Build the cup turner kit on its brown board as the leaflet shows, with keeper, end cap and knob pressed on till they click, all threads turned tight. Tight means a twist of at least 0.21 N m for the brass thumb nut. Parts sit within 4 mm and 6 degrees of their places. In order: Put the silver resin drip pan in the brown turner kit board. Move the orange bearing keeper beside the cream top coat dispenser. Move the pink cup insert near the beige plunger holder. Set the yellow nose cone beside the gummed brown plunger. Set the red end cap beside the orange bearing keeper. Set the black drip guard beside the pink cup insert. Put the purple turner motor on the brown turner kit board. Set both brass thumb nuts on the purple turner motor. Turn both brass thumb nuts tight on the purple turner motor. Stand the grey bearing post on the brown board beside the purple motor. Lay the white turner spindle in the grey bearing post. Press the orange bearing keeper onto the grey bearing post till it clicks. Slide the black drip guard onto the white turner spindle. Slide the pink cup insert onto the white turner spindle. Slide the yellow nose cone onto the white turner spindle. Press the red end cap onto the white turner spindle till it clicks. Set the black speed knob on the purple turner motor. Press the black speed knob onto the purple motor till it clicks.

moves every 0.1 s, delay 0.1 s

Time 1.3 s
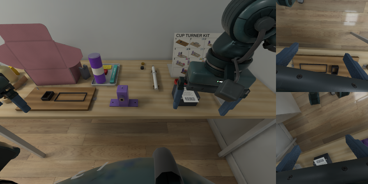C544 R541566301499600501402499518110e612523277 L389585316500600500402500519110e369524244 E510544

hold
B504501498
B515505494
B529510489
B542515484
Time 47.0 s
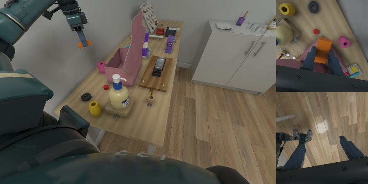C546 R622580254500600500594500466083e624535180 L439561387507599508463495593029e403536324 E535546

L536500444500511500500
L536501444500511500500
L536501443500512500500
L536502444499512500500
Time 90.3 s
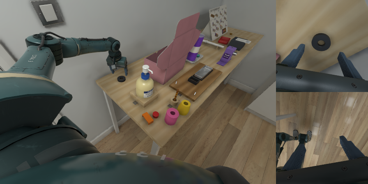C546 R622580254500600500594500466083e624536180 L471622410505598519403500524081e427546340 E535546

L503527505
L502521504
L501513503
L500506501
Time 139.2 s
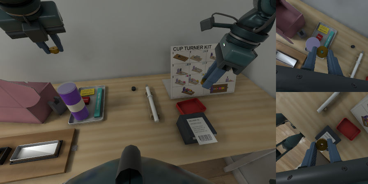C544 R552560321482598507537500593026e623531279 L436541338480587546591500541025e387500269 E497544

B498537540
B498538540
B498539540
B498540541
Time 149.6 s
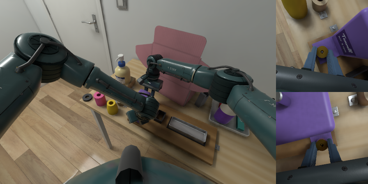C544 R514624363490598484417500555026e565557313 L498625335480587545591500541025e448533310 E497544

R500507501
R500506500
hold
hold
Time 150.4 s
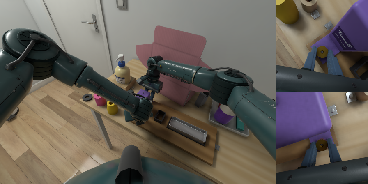C544 R514625363487598486426500568026e568558313 L498625335499587549600500503025e438530310 E497544

R499500500500520500500 L501501500499549500500e451508494
R499500501500519500500 L501501500500547500500e462502493
R499500501500518500500 L501501499500546500500
R499500501500517501500 L501501498500543501500
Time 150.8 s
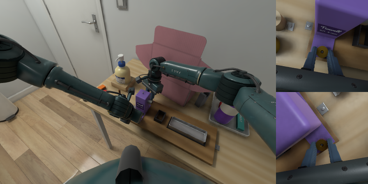C544 R515626363485598489446501584026e571558312 L498625335528587540582500443025e424531307 E497544

R499500500500504501510 L501501499500524501510e510481499
R499500500500481500508 L502501499500491500509e486521500
R500500500500465500500 L500501501500468500500
R500500500500459500500 L498499502501459500500
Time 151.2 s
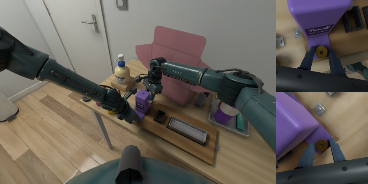C544 R514626363484598490447500585034e570558312 L498626334539588529561499421035e423528307 E497544

R501500500500457500500 L500499501501458501500
R501500500500457500500 L501499501501458501500
R501500500500457500500 L499500501500458500500
R501500500499458500500 L499500500500459500500
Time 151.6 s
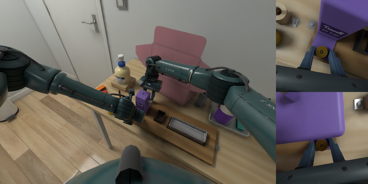C544 R514626363493598482407500537034e562558313 L498625335514587546596500471034e426539308 E497544

R500500500499465500488 L499500500500467500488
R500500500500482500500 L499500500501482500500
R500500500500503500500 L499500500500502500500
R500500500500524500500 L501500500500524500500
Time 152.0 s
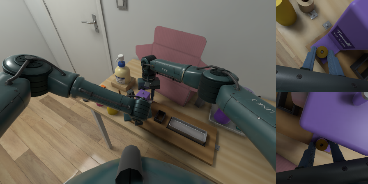C544 R514626363502598481400501492034e556557314 L498625335492587548599500517027e434544310 E497544

R500501500500538500500 L501501500500538500500
R500501500501542500500 L501501500500542500495
R499500500501543500500 L501501499500541500500
R499500500500543500500 L501501499500541500500
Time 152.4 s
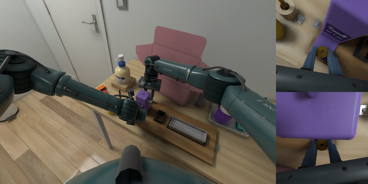C544 R515626363494598482407501537025e562558314 L498625335515587547596500471027e425540308 E497544

R499500500500542500500 L501501499500541501500
R499501500500541500500 L501501498499540501500
R499501500500530500510 L501501498500529500510
R499500500500498500508 L501501498500499500507e497508500
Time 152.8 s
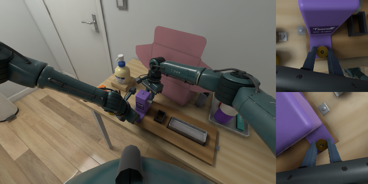C544 R514626363484598490447500585025e571558312 L498625335538588530562500421027e420530306 E497544

R500500500500470500500 L500500501500471501500e490530500
R500500500500459500500 L499499503501459500500
R501500500499457500500 L500499502501458500500
R501498501499458500500 L501498501501458500500
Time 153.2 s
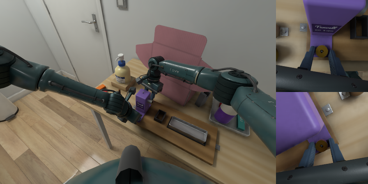C544 R514625363488598486426500567033e567558313 L498625335529588539580500440034e419537306 E497544

R500500500500457500500 L500500500500458500500
R500501500500457500500 L499500501500458500500
R501500500500462500488 L499500500500463500488
R501500500500478500500 L499500499500479500500
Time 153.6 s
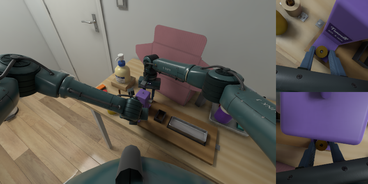C544 R514625363499598481401501510033e558557314 L498624335501587548600500498034e429545309 E497544

R501500500500498500500 L500500500500499500500
R499500500500520500500 L501501500500520500500
R499500500500536500500 L501501500500535500500e477484497
R499500500500543500500 L501501500500542500500
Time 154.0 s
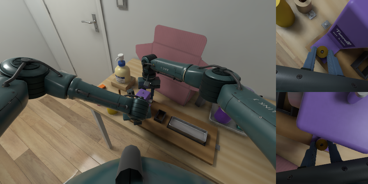C544 R514625363500598481400501503027e558557314 L498624335498587549600500505026e431546309 E497544

R499501500500543500500 L501501500500542500500
R499501500500543500500 L501501499500541500500
R499501500500543500500 L501501499500541501500
R499501500500541500500 L501501498500541501500
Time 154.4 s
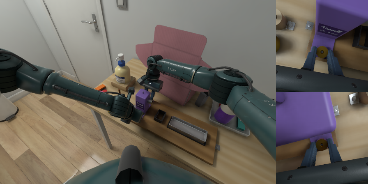C544 R515625363488598485422500562027e566558313 L498624335527587541584500445026e419538307 E497544

R499501500500533500510 L501501498500533500510
R499501500500503500507 L501501498500503500508
R499501500500473500500 L500500501500473501500
R500500500500460500500 L499499502500460500500
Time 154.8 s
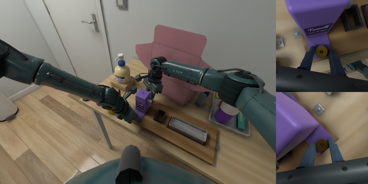C544 R514625363483598490450500587034e571558312 L498625334540587528558500418034e419531306 E497544

R500499500500457500500 L500499503501458500500
R501499500500457500500 L500499501501458500500
R501500500500457500500 L499500501501458500500
R501500500500457500500 L499500501500458500500
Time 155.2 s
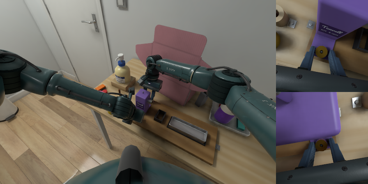C544 R514625363494598482406500535034e561557314 L498624335513587547596500473034e426543308 E497544

R500500500500461500488 L500500500500462500488
R500500500500476500500 L500500499500477500500
R500500500500496500500 L499500499500496500500
R499500500500518500500 L501500500500518500500
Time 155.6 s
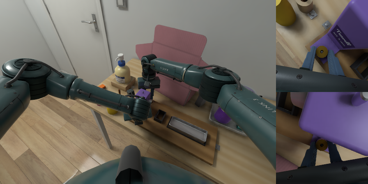C544 R514625363502598481400500491026e557556314 L498624335492587548599500517027e433547309 E497544

R499500500500535500500 L501500500500534500500
R499500500500543500500 L501500500500541500500
R499501501500544500500 L501500500500543500500
R499501501500543500500e519498497 L501501499500542500500
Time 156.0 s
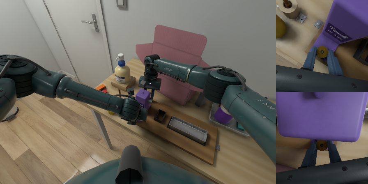C544 R514625363492598482409500541025e564558313 L498624335516587546595500468027e421541307 E497544

R499501501500542500500 L501501499500541500500
R499501501500542499500 L501501499499541500500
R499501501500536500510 L502501499500535500510
R500501500500507500508 L502501499500506501507
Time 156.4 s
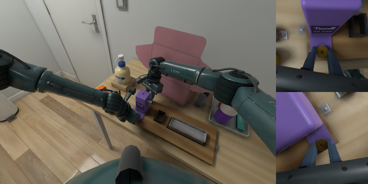C544 R514626363484598490449501586026e571558312 L498626335539587528559499420028e418532306 E497544

R501500500500475500500 L500500501501475501500
R500499500500460500500 L499499501501461500500
R500500500500457500500 L499498502501458500500
R501500500500457500500 L500499502500458500500
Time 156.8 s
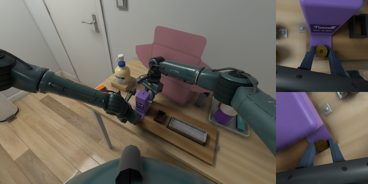C544 R514626363487598486428500569033e567558313 L498626335530588538578500438034e418539306 E497544

R501500500500457500500 L500500500500458500500
R500500500500457500500 L499500500501458500500
R500500500500460500488 L499500500501461500488
R500500500500475500500 L499500500500476500500
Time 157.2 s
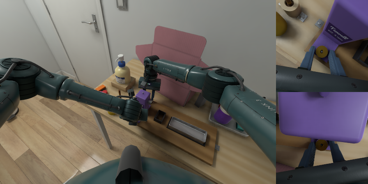C544 R514626363498598481401500512033e558557314 L498626335502587549600500496034e428547309 E497544

R500500500500494500500 L500500500500494500500
R499500500500516500500 L501500500500516500500
R499500500500534500500 L501500500500534500500
R499500500500542500500 L501500500500542500500
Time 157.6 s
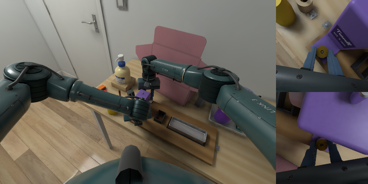C544 R514626363500598481400500500027e557557314 L498626335496587549600500508027e431549309 E497544

R499500500500543500500 L501500500500542500500
R499500500500543500500 L502501500500541500500
R499500500500543499500 L502501499500541500500
R499500500500542499500 L501501499499541500500
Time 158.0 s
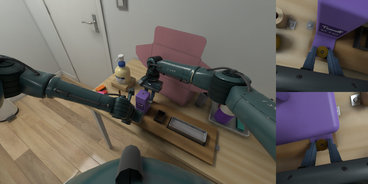C544 R515626363489598484420500560027e566558313 L498626335525587542586500448027e419542306 E497544

R499500500500539500500 L502501498499539500500e510465501
R499500500500526500500 L501500499501525500500
L501500500501509500500
hold
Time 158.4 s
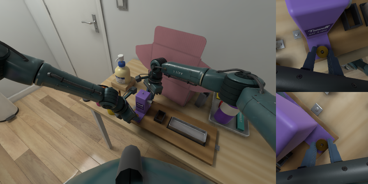C544 R514626363483598492462501593027e573558312 L498626335543587523548500412027e419530306 E497544

hold
R499500500500482500510 L502501499500483501510e490521499
R499500500500464501507 L501501499500466500507
R500500500500458500500 L499500501500458500500
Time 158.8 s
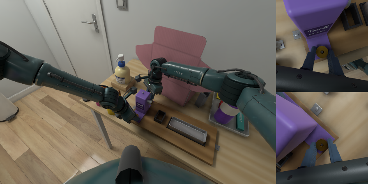C544 R514626363483598491453500588029e571558312 L498625334540588527555500417033e418533306 E497544

R501500500500458500500 L500499502501458500500
R501500500500457500500 L500499501501459500500
R501500500500457500500 L499500501500458500500
R500500500500457500500 L499500501500458500500
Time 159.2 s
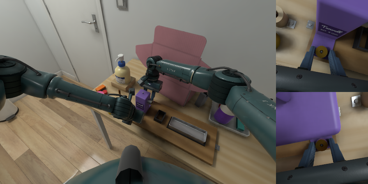C544 R514626363492598483410500544034e563558313 L498625335517587545593500464034e421544307 E497544

R501500500500460500488 L500500500501461500488
R501500500500475500500 L500500499501475500500
R500500500500493500500 L500500499500493500500
R499500500500516500500 L501500500499516500500
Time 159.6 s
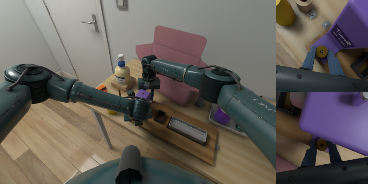C544 R514626363502598481400500491026e557557314 L498625335492587548599500517027e432550309 E497544

R499500500500534500500 L501500500500534500500
R499500500500542500500 L501500501500541499500
R499500500500543500500 L501500501500543499500
R499501500500543500500 L502500501500543500500e476480494
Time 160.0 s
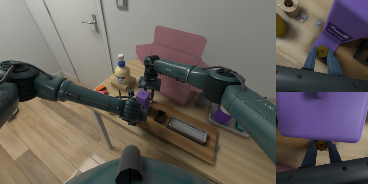C544 R515626363493598483408500539026e564558313 L498625335514588546596500470026e420545307 E497544

R499501500500543500500 L502500500500543500500
R499501501500542500500 L502501500500542500500
R499501501500538500510 L502500499500537500510e504468500
R500501501500510500508 L502500499501510499509e501494500
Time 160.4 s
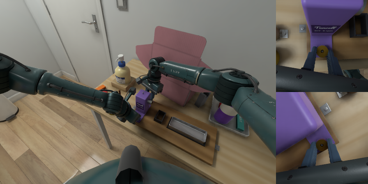C544 R514626363485598489442500581025e570558313 L498626335536588532566500425025e416537306 E497544

R501501500500477500500 L502500500501479500500
R500499499500460500500 L499500501500462500500
R500499500499457500500 L499499502501458500500
R501500500499458500500 L500500501501457500500
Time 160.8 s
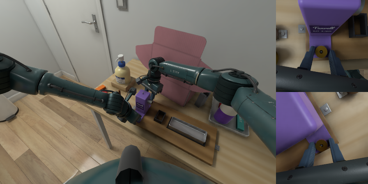C544 R514626363488598485424500565033e565558313 L498626335528588539581500442034e418543306 E497544

R500500500500457500500 L500500500500457500500
R501500500500457500500 L499500501500458500500
R501500500500459500488 L498500501500460500488
R500500500500473500500 L499500499500474500500
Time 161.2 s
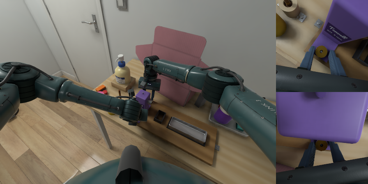C544 R514626363498598481401500514033e558557314 L498626335503587549600500494034e427549308 E497544

R500500500500491500500 L500500499500492500500
R499500500500514500500 L501500499500514500500
R499500500501533500500 L501500499500532500500
R499500500501542500500 L501500499500541500495
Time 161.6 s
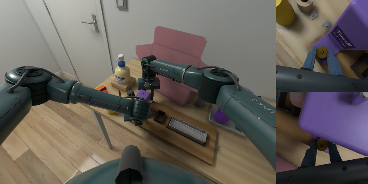C544 R514626363501598481400501499027e557557314 L498626335495587549600500509027e430551308 E497544

R499500500500543500500 L501501499500543500500
R499500501500543500500 L501501499499543500500
R499500501500543500500 L501501499499542500500
R499500501500543500500 L501501498500541500500
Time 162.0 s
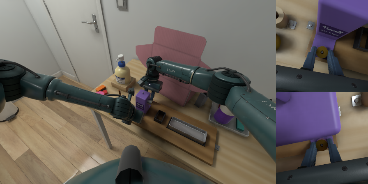C544 R514626363488598485424500565027e567558313 L498626335528587540582500443027e416542305 E497544

R499500501500539500510 L501501498500538500510e506468501
R499500500500513500507 L501501498500513501507e503490501
R501501500500481500500 L501500500500481501500
R501500500500463500500 L499500501501464500500
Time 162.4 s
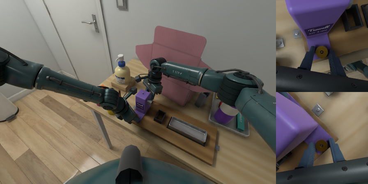C544 R514626363483598491453500588033e571559312 L498626334540588527555500417037e416536305 E497544

R500500500500458500500 L499499502501459500500
R500500500500458500500 L500499502501458500500
R500500500500457500500 L500500501500458500500
R501500500500457500500 L499500501500458500500
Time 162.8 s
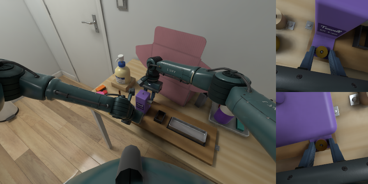C544 R514626363491598483412500548034e563558313 L498626335519587545592500460034e420546306 E497544

R501500500500458500488 L499499500500458500488
R501500500500470500500 L500500499501470500500
R500500500500487500500
R499500500500510500500 L501500499500510500500
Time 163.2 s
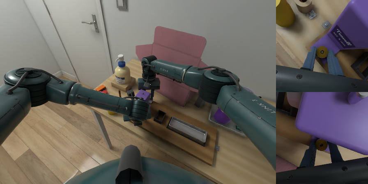C544 R514626363502598481400500491027e556557314 L498626335492587549599500517027e432553308 E497544

R499500500500530500500 L501500499499529500500
R499500500500540500500 L501501499499540500500
R499500500500542500500 L501501499500542500500
R499500500500542500500 L502501499500542500500
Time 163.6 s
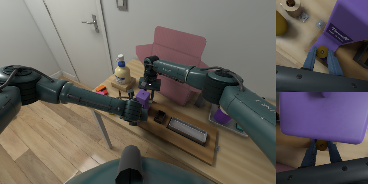C544 R514626363495598482404500527027e560558314 L498626335509587548598500482027e424550307 E497544

R499500500500543500500 L502501499499542500500
R499500500500543500500 L501501498499542501500
R499500500500542500510 L501501498500540500510
R499500500500520500507 L501501498500519500507
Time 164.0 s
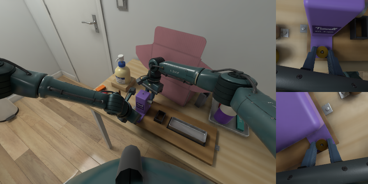C544 R514626363485598488438500579027e569559312 L498626335535587534569500428027e415541305 E497544

R500500500500487500500 L501500500500487501500
R501500500500465500500 L500500501500466501500
R500500500500458500500 L499500502501459500500
R500500500500458500500 L499499502501459500500
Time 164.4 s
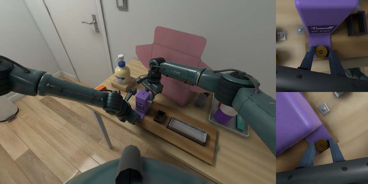C544 R514626363485598487434500575034e569559312 L498626334533588535573500432034e415542305 E497544

R501500500500458500500 L499499501500458500500
R501500500500457500500 L500500500500458500500
R501500500500457499500 L499500500500458500500
R500500500500467499488 L499500500501468500488
